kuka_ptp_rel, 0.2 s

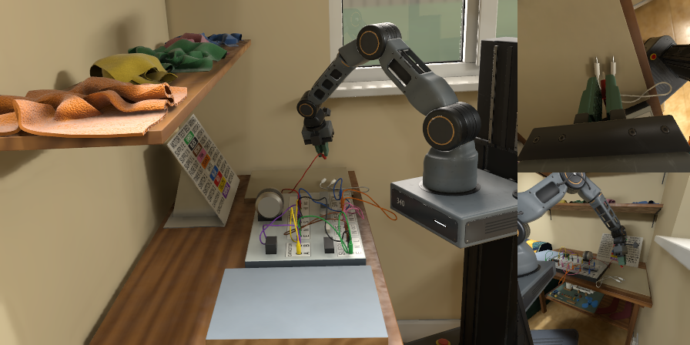R joints 68 40 93 -29 48 -100, 191 -494 137, -32 -17 -93, -77 63 14, 10. Torso joints 498. Base. Camera 1025 1191 676, -32 -90 -31, -93 35 -6

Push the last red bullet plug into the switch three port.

PTP_REL {A1 1.35, A2 -2.29, A3 1.32, A4 10.26, A5 2.86, A6 -10.52}
GRIP(0.0)
